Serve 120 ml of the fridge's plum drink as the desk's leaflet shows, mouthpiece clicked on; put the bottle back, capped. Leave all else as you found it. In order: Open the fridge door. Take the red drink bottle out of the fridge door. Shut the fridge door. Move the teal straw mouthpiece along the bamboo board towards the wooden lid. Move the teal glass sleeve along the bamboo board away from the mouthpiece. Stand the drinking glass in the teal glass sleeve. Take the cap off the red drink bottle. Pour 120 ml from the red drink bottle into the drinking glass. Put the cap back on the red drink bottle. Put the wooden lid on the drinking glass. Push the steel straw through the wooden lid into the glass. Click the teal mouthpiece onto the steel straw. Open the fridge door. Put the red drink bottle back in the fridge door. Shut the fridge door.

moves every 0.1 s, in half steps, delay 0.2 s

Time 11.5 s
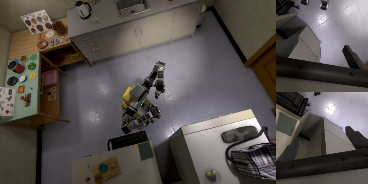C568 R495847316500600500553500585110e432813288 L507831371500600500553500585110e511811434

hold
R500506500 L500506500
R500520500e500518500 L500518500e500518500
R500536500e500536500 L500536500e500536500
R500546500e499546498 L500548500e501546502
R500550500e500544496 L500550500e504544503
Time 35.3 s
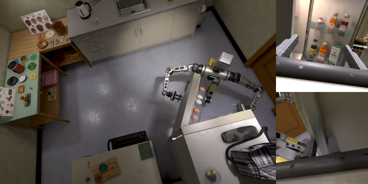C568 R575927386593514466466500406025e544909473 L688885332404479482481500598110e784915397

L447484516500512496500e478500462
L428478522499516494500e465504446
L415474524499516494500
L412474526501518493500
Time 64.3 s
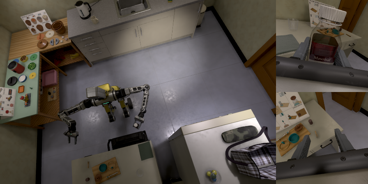C568 R280868255488549414401501514061e229875335 L439911301461500408408500539054e468914420

B501500544
L497498499 B501500536
R498500501 B501500528
L499498498500502500500 B500500519
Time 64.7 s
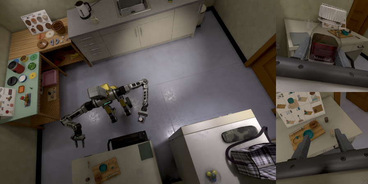C568 R304869246502549413400501498061e242875315 L453911316476500403403500524054e462914442

R498500501 B500500510
R498500501 L499498498
hold
hold
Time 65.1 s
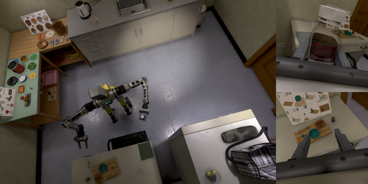C568 R309869245505549413400501494061e245876311 L456911320479500402402500521054e460914446

hold
B501500500
B510500500
B524500500
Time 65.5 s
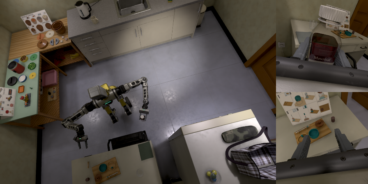C568 R309869245505549413400501494061e245876311 L456911320479500402402500521054e460914445

B536500500
B537500500
B526500500
hold
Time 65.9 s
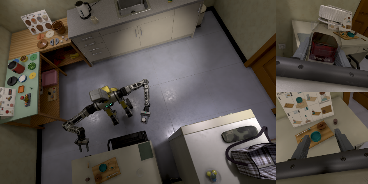C568 R314869235505549413400501494061e249876303 L461911310479500402402500521054e465914438

hold
B499500500
B502500500
B504500500
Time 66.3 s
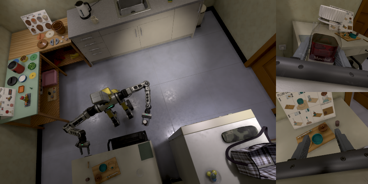C568 R316868232505549413400501494061e252876297 L463911306479500402402500521054e468914432

B505500500
B506500500
B507500500
B508500500
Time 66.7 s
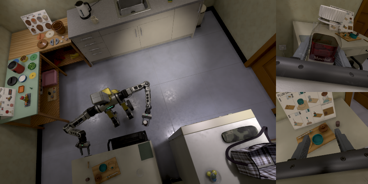C568 R317868230505549413400501494061e253876296 L463911305479500402402500521054e468914431

B508500500
B509500500
B509500500
B510500500
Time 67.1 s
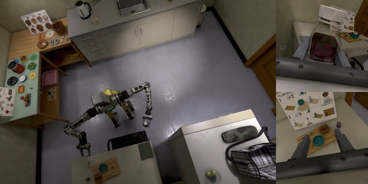C568 R319868227505549413400501494061e255876293 L465911301479500402402500521054e470914427

B510500500
B511500500
B511500500
B511500500
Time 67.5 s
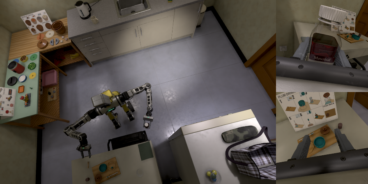C568 R320869223505549413400501494061e256876290 L467911298479500402402500521054e472914424

B510500500
B510500500
B510500500
B510500500
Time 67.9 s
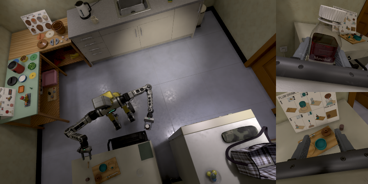C568 R323869219505549413400501494061e259876285 L469911294479500402402500521054e474914420

B510500500
B509500499
B509500499
B508500500
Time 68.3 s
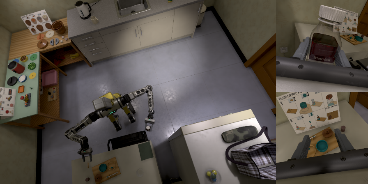C568 R325869215505549413400501494061e261876281 L471911289479500402402500521054e476914415

B507500501
B506500500
B505500500
B504500500
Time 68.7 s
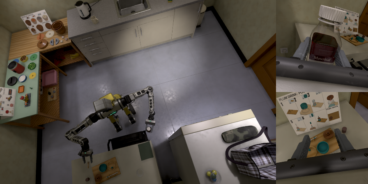C568 R326868212505549413400501494061e262876278 L473911287479500402402500521054e478914412

B503500500
B502500500
hold
hold
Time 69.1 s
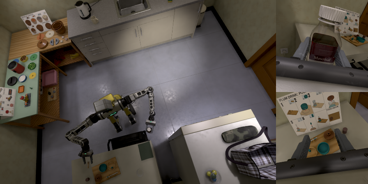C568 R327869211505549413400501494061e263876277 L474911285479500402402500521054e479914411

B501500500
B502500500
B503500500
B503500500
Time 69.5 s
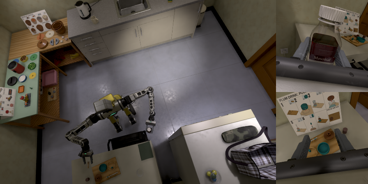C568 R327868211505549413400501494061e263876277 L474911285479500402402500521054e479914411

B504500500
B505500500
B505500500
B505500500
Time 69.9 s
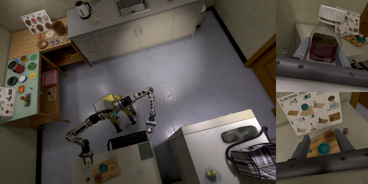C568 R328868209505549413400501494061e264876275 L474911283479500402402500521054e479914409

B505500500
B505500500
B505500500
B504500500
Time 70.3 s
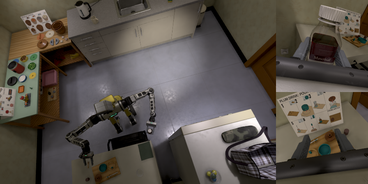C568 R329869207505549413400501494061e265876273 L475911282479500402402500521054e480914408

B504500500
B503500500
B503500500
hold
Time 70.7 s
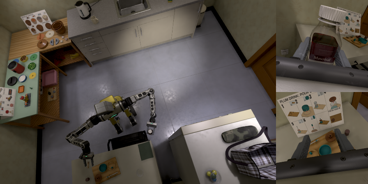C568 R330869205505549413400501494061e266876271 L476911280479500402402500521054e481914406

B499500500
hold
hold
hold
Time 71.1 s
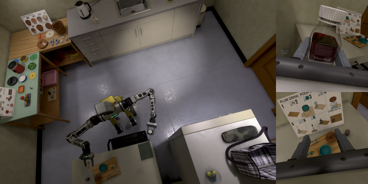C568 R330869205505549413400501494061e266876271 L476911280479500402402500521054e481914405

hold
hold
hold
hold
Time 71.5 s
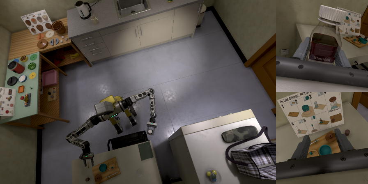C568 R330869205505549413400501494061e266876271 L476911280479500402402500521054e481914406

hold
hold
hold
hold
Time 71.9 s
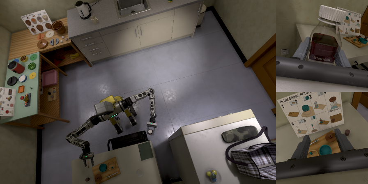C568 R330869205505549413400501494061e266876271 L476911280479500402402500521054e481914406

hold
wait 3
B497500500
B495500500
B494500500
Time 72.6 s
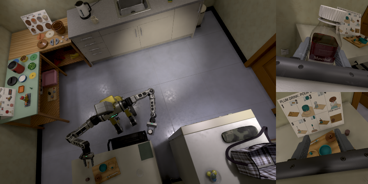C568 R330869205505549413400501494061e266876271 L476911280479500402402500521054e481914406

hold
R504508498503498501468 B502500500
R512522496505496502500
R526544493508490503500
